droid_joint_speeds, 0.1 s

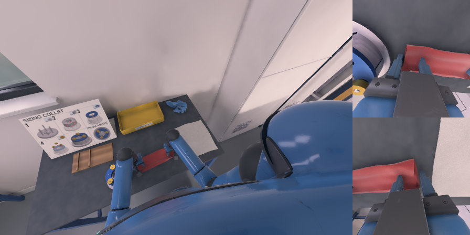R joints -15 -4 102 4 -97 12, 396 -119 14, 0 6 -100, 5 -100 -6, 47. L joints -17 -5 103 4 -96 21, 390 103 14, 1 -7 -100, 6 -100 7, 46. Torso joints 782. Base. Camera 95 -28 848, 54 -22 -81, -38 -92 0

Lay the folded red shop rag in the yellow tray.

[0.01, 0.00, 0.00, 0.08, 0.05, 0.00, 0.59, 0.02, 0.00, 0.00, 0.09, 0.05, -0.01, 0.60, 0.000, 0.000, 0.000, 0.00]
